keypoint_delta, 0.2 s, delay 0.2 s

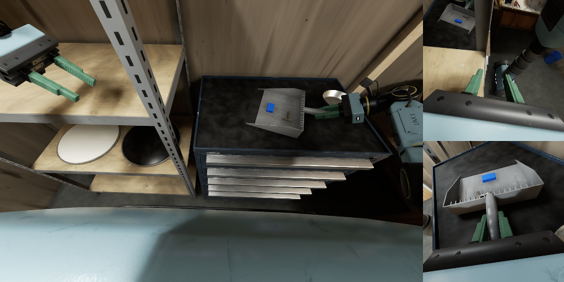R 431 426 414, -76 58 29, 36 0 93, 22. L -292 204 278, 75 64 -16, -21 0 -98, 46. Camera 1338, 0 83 55, 100 0 0

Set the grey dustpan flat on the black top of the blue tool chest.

R506483497493502478511503522
